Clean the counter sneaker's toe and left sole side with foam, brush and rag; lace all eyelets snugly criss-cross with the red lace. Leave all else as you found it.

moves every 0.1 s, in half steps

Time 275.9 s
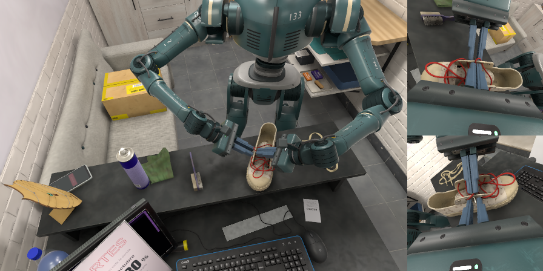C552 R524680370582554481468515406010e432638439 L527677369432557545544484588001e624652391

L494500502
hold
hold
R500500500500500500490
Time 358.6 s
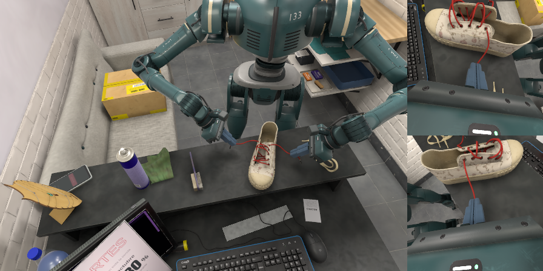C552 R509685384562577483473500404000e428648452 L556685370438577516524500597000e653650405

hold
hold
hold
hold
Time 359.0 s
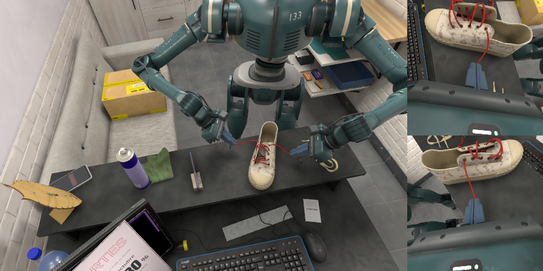C552 R509685384562577483473500404000e428648452 L556685370438577516524500597000e653650405

hold
hold
hold
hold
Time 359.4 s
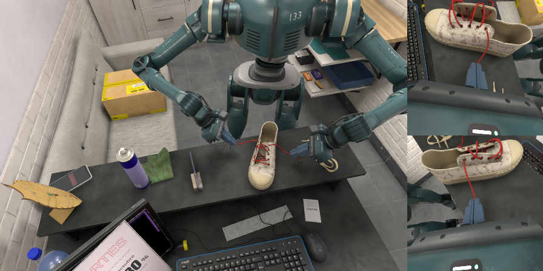C552 R509685384562577483473500404000e428648452 L556685370438577516524500597000e653650405

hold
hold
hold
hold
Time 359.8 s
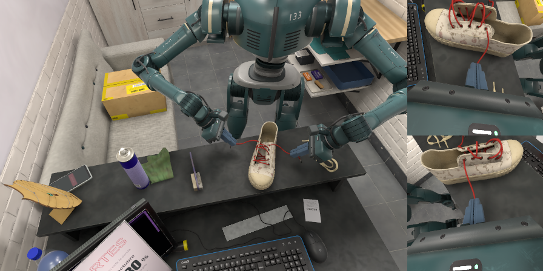C552 R509685384562577483473500404000e428648452 L556685370438577516524500597000e653650405

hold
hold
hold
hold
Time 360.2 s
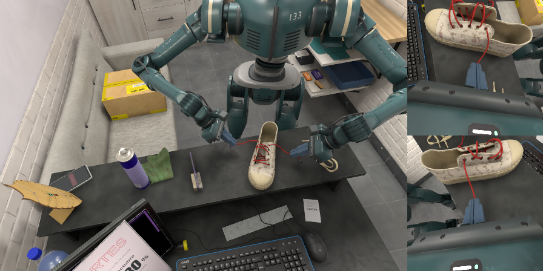C552 R509685384562577483473500404000e428648452 L556685370438577516524500597000e653650405

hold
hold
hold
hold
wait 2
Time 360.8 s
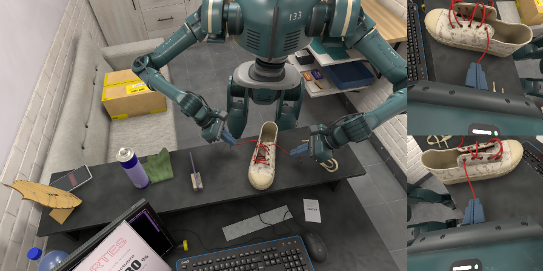C552 R509685384562577483473500404000e428648452 L556685370438577516524500597000e653650405

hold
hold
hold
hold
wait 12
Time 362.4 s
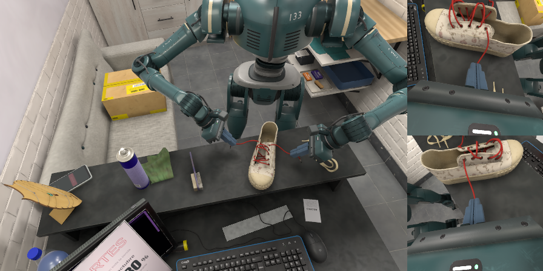C552 R509685384562577483473500404000e428648452 L556685370438577516524500597000e653650405

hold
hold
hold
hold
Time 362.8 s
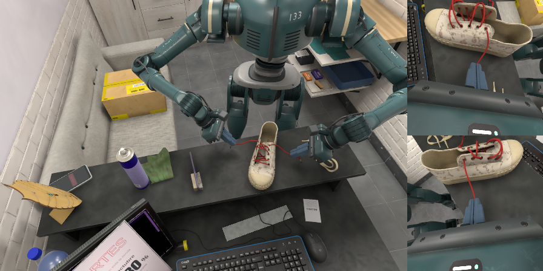C552 R509685384562577483473500404000e428648452 L556685370438577516524500597000e653650405

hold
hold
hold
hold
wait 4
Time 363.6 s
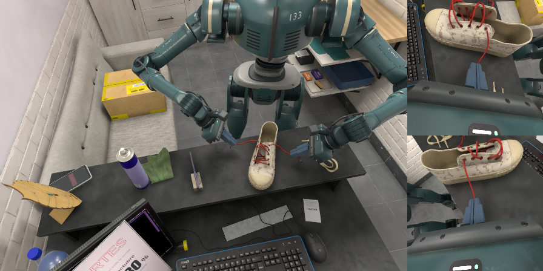C552 R509685384562577483473500404000e428648452 L556685370438577516524500597000e653650405

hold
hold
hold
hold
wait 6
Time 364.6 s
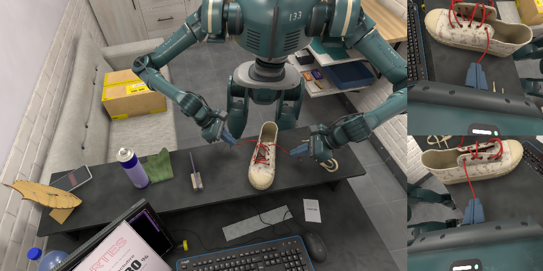C552 R509685384562577483473500404000e428648452 L556685370438577516524500597000e653650405

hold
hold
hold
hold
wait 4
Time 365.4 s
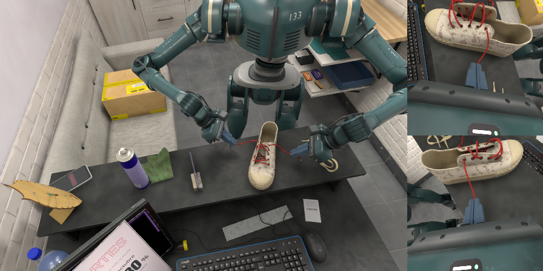C552 R509685384562577483473500404000e428648452 L556685370438577516524500597000e653650405

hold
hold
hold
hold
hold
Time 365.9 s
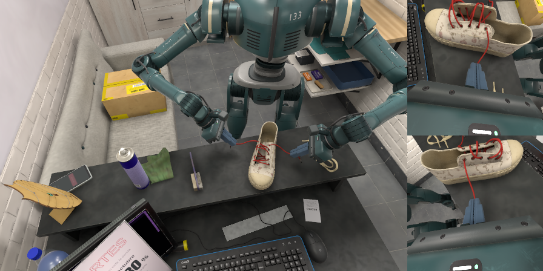C552 R509685384562577483473500404000e428648452 L556685370438577516524500597000e653650405

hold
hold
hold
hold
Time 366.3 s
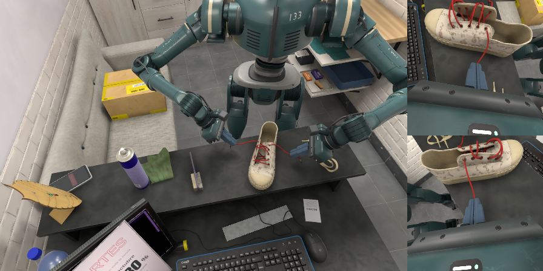C552 R509685384562577483473500404000e428648452 L556685370438577516524500597000e653650405

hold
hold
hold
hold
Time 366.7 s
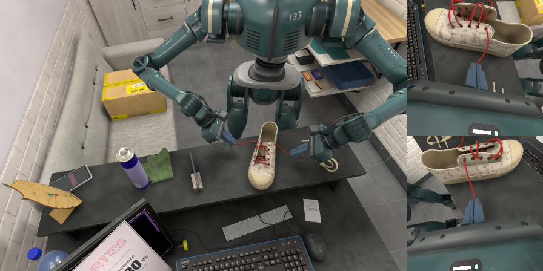C552 R509685384562577483473500404000e428648452 L556685370438577516524500597000e653650405

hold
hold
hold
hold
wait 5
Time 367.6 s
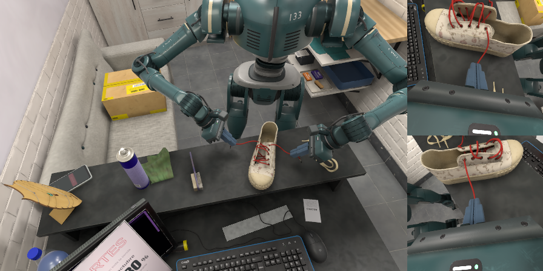C552 R509685384562577483473500404000e428648452 L556685370438577516524500597000e653650405

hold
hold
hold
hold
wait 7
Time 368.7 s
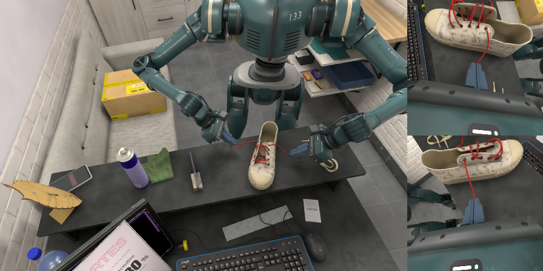C552 R509685384562577483473500404000e428648452 L556685370438577516524500597000e653650405

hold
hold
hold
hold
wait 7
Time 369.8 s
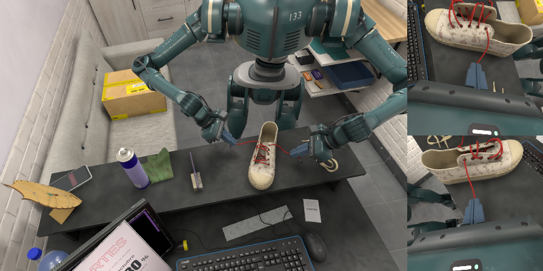C552 R509685384562577483473500404000e428648452 L556685370438577516524500597000e653650405

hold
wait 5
R506500498 L494500502
R512500496500500500514 L488500504500500500514
hold
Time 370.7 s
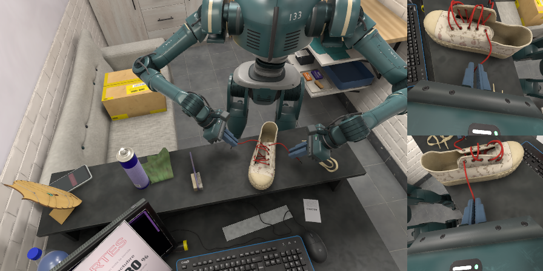C552 R511685383562577483473500404008e429648451 L555685371438576516525500597013e652650404

hold
L500500500
hold
hold
